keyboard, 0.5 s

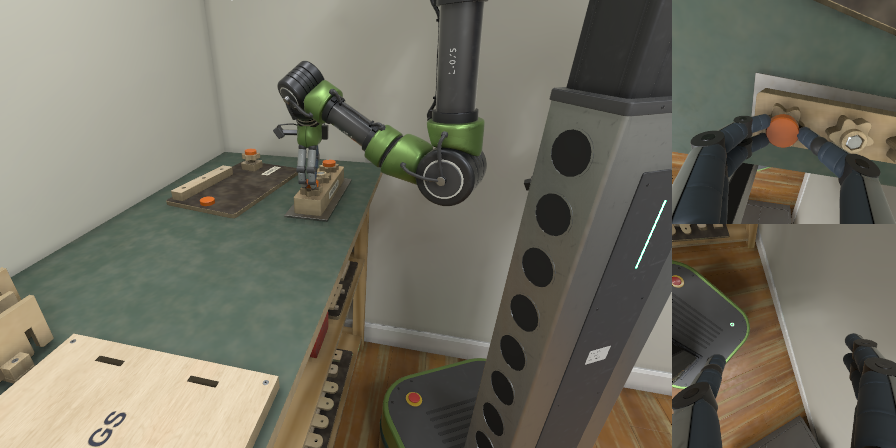R 544 474 899, 0 92 39, 40 -36 84, 126, tips 0 -75 146, 12 74 147, -12 74 147. L -63 336 875, -2 100 -2, 16 2 99, 29, tips 0 23 144, 12 -23 146, -12 -23 146. Base. Camera 1241, 0 47 89, 100 0 0

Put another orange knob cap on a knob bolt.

L> z4 thumb 0 14 4 index 0 -13 3 middle 0 -14 3
